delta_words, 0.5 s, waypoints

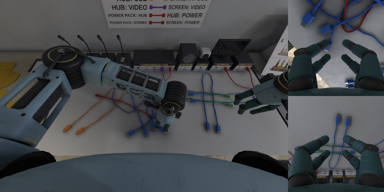R 368 379 171, 0 100 1, -100 0 0, 27, tips 19 -21 131, 19 22 131, -19 22 131, -19 -22 131. L 86 506 162, 0 100 0, 37 0 93, 24, tips 19 21 131, 19 -20 131, -19 -20 131, -19 20 130. Base. Head 0 60. Camera 570, 0 87 50, 100 0 0

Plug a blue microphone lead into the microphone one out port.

R right 0i500500500m500500500r500500500 L left 53 up 37 near 7 cw 28 open 3t500501500i500498500m500498500r500501500 B500500500 E500499
